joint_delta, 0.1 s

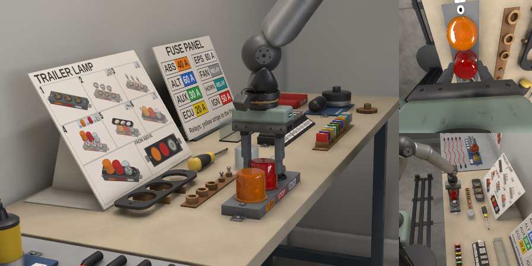R joints 65 30 2 112 -2 38 -62, 254 -423 65, 0 0 -100, 1 -100 0, 54. Torso joints 489. Camera 1404 18 425, -87 -44 -23, -44 90 -4

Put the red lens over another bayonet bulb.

R500500500500500500500513
